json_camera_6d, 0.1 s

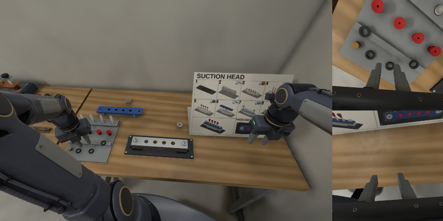R 337 112 560, 0 67 75, 100 5 -4, 40. L -352 139 651, 1 67 74, 90 -33 28, 24. Base. Camera 632, 0 -67 -74
{"right": {"position": [0.337, 0.112, 0.560], "rotation": [0.064, -0.744, 0.666, 0.998, 0.048, -0.043], "gripper": 0.040}, "left": {"position": [-0.352, 0.139, 0.651], "rotation": [-0.435, -0.666, 0.607, 0.900, -0.329, 0.284], "gripper": 0.024}, "base": [0.000, 0.000, 0.000]}

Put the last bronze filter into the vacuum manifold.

{"right": {"position": [0.337, 0.112, 0.560], "rotation": [0.064, -0.744, 0.666, 0.998, 0.048, -0.043], "gripper": 0.040}, "left": {"position": [-0.405, 0.146, 0.655], "rotation": [-0.512, -0.637, 0.577, 0.859, -0.381, 0.342], "gripper": 0.024}, "base": [0.000, 0.000, 0.000]}
